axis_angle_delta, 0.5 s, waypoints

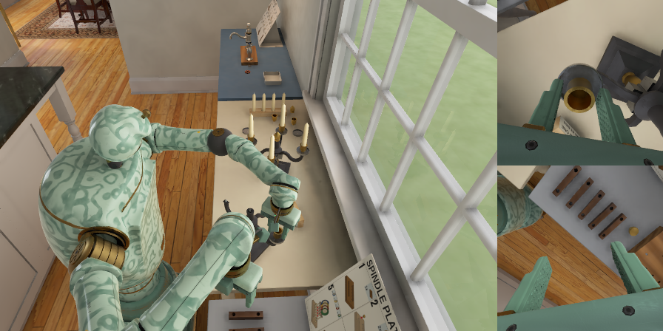R 415 -342 338, 0 0 -100, 83 -56 0, 69. L 555 -70 177, -3 2 -100, -82 57 3, 39. Base. Camera 426 -672 1023, 4 74 -68, 100 -5 0

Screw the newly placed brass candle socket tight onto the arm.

right position: 0.0 0.0 0.0
left position: 0.0 0.1 -0.1; rotation: 0.03 -0.02 1.00 61.8
base: 0.0 0.0 0.0
